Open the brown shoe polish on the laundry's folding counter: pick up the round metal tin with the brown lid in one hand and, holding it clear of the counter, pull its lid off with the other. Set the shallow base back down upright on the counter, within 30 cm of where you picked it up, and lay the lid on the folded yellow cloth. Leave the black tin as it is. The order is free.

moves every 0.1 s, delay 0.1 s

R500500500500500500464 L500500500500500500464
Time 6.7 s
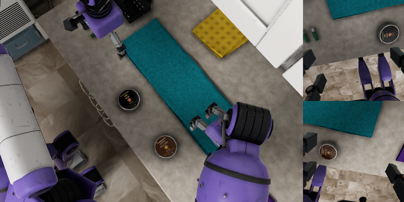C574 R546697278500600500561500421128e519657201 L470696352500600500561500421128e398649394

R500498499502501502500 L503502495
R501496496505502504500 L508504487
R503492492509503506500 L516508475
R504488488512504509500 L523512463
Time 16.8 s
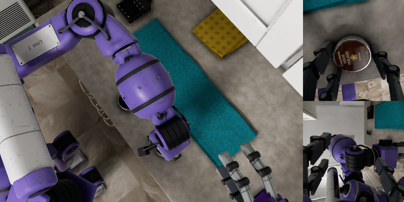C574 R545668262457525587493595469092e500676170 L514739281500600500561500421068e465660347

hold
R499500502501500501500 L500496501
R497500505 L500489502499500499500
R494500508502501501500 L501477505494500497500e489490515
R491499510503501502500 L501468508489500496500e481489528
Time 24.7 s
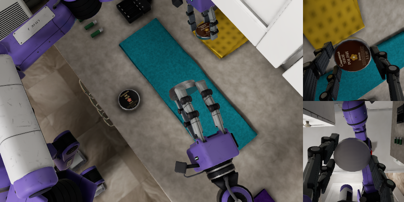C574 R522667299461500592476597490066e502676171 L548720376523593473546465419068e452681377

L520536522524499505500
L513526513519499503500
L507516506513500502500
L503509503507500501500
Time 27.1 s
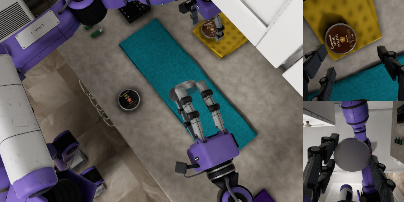C574 R522667299461500592476597490066e502676171 L550721378521597487548478415092e457679371

L477467469478501495500
L477468468478501495500
L477468469477501496500e474507522
L477469469477501496500e475509520
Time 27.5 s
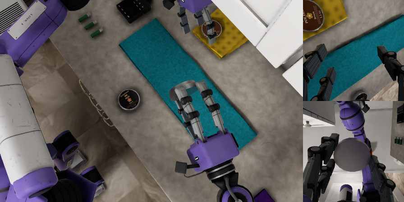C574 R522667299461500592476597490066e502676171 L540707364529586458545449427092e444682384

L478468468478501495500e476514518
L478467468478501495500
L477468469477501495500
L477469470477501495500
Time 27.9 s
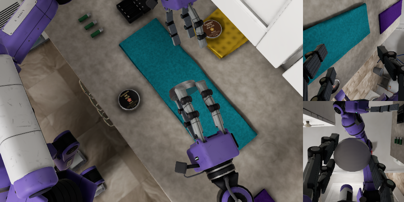C574 R522667299461500592476597490066e502677171 L530693351534566433540425447092e433686392

L477468469478502495500
L478467468478502494500
L479467466477501494500
L483469459477501495500e490523503
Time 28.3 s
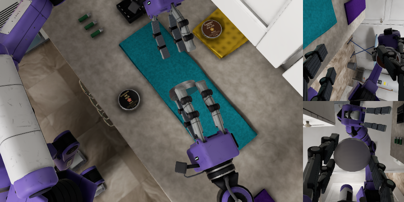C574 R522667299461500592476597490066e502677171 L521681339538542417533411470092e425696397

L489471452478501495500
L497477451480501495500
L502485456482501496500
L506491467488501497500
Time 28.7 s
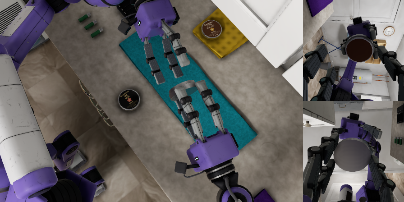C574 R522667299461500592476597490066e502676171 L516668317539509408525403502092e423706397

L507497478494500498489
L505499486
L503500491499500500500
hold
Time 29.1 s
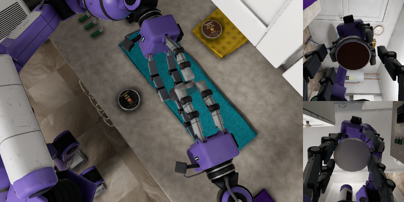C574 R522667299461500592476597490066e502676171 L519667308539500408523403510092e429711393

L501500499
hold
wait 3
L500500500500500500472
hold
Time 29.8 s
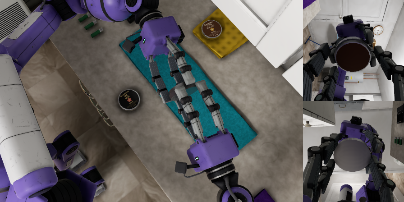C574 R522667299461500592476597490066e502676171 L519666307539500408523403510081e429711393

hold
hold
hold
hold
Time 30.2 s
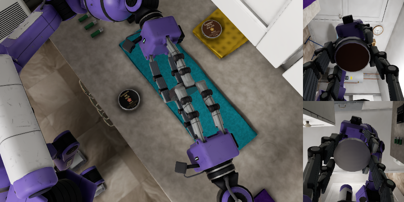C574 R522667299461500592476597490066e502676171 L519666307539500408523403510066e429711393

hold
hold
R500499500500500500515
hold
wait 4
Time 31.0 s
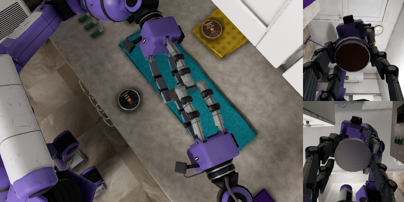C574 R522667299461500592477597490076e502676171 L519667307539500408523403510066e429711393

hold
hold
R503501493500500500511 L499500502
R507501484 L498500504501500500500
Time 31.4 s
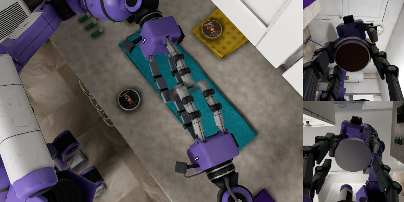C574 R522667299461500592477597490081e502676171 L519666307539500408523403510066e429711393

R514500471 L497502505505500502500
R520499459 L497506503510500504500
R526500451 L497515498516500507500e497468506
R531500448 L498525492520500509500e501462503
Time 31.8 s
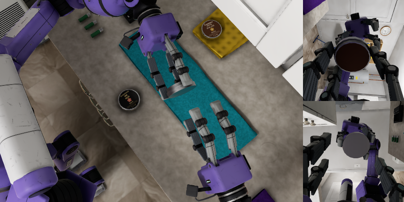C574 R530667285461500592477597490092e497679167 L518669309539511408528404500066e428707394

R533500449 L498533487522500510500e504463500
R533501452 L498538483523500510500
R531501456 L498540482523500509500
R527500461 L497540481523500509500
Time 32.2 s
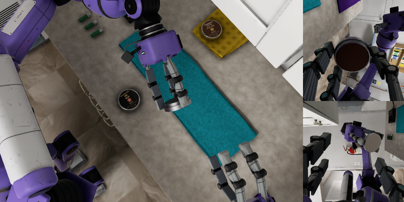C574 R544667262461500592477597490092e495680165 L517684302534546418541414469066e430691394

R519500472e506500504 L497540481523500510500
R512500484 L497540481523500510500
R506499493 L498540482523500509500
L498539482523500509500e528475472
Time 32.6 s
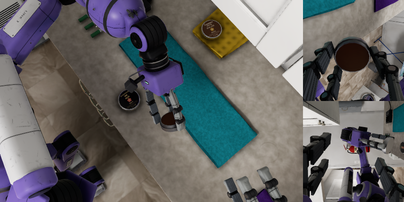C574 R551667252461500592477597490092e496679166 L516700295526572436551434445066e439680388

L497539482522500509500e530474466
L497539481523500509500e532479461
L497542482523500509500e534486456
R500500500 L498544483522500509500
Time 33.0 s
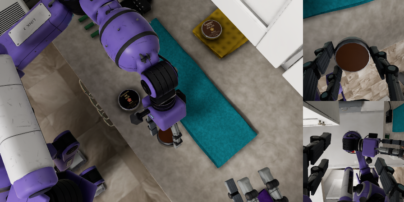C574 R551667252461500592477597490092e497680166 L515720286512594469559468425066e452670373

L498543486520500508500
L498538489518500506500
L498527493511500504500
L499516497505500502500
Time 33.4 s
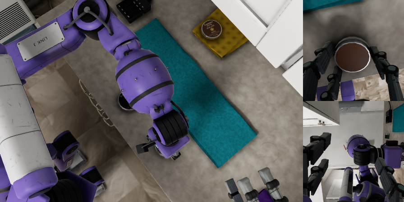C574 R551667251461500592476597490092e497679166 L514738280501600498561498420066e466669353

L500508500
L500505500
hold
hold
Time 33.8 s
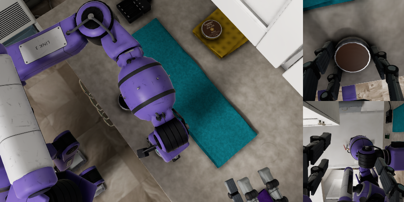C574 R551667252461500592477597490092e497679166 L514741280500600500561500421066e468670350

hold
hold
hold
L500500500500500500500
hold
hold
hold
L500500500500500500515
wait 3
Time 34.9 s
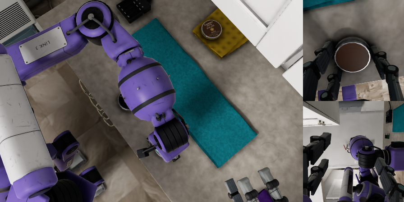C574 R551667252461500592477597490092e497679166 L514741280500600501561500421066e468670350

hold
hold
L500497500500500500511
L500490500499500500500
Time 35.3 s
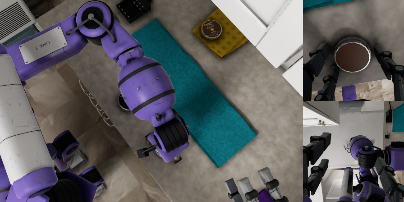C574 R551667252461500592477597490092e497679166 L514741280500600501561500421083e468670350

L500479500
L500467500
L500458499
L500458500e494476495
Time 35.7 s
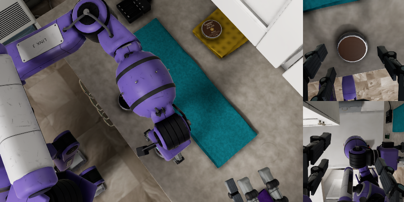C574 R551667252461500592477597490092e497679166 L514730280500600500561500421092e466666350

L500465500
L500476500
L500486500
hold
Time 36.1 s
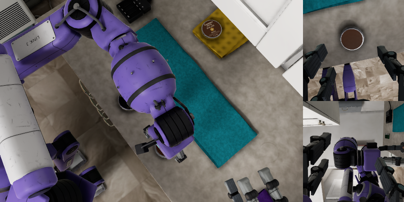C574 R551667251461500592477597490092e497679166 L514716280500600500561500421092e464658348

L500499500
hold
hold
hold
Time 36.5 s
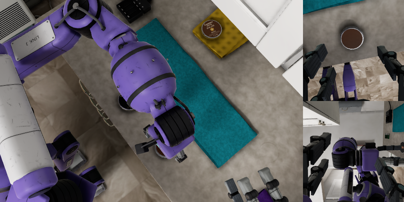C574 R551667252461500592477597490092e497679166 L514715280500600500561500421092e464658348

hold
hold
hold
hold
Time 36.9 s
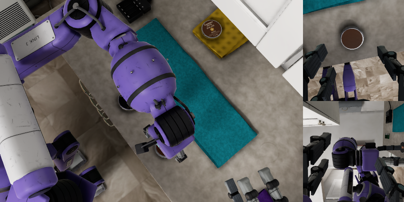C574 R551667252461500592477597490092e497679166 L514715280500600500561500421092e464658348

done
